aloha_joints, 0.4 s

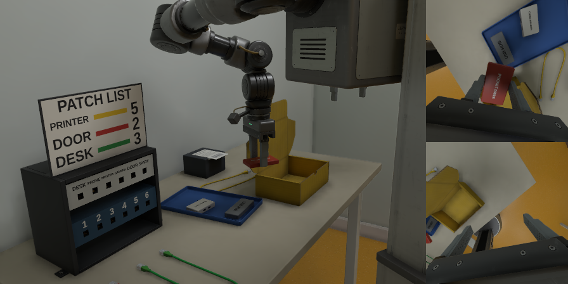R joints 109 42 -124 118 -65 3 163, 458 -305 290, 0 0 -100, 0 -100 0, 110. L joints 81 10 -112 111 -71 -17 -84, 389 83 155, 0 0 -100, 100 -8 0, 50. Torso joints 905. Base. Camera -513 625 501, 88 -39 -27, -42 -91 -4
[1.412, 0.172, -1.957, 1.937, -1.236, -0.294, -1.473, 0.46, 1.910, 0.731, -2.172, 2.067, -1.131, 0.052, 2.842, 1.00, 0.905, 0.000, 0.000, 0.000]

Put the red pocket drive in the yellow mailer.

[1.370, -0.075, -1.952, 1.629, -1.213, -0.222, -1.150, 0.40, 1.906, 0.728, -2.173, 2.064, -1.128, 0.049, 2.842, 1.00, 0.907, 0.000, 0.000, 0.000]
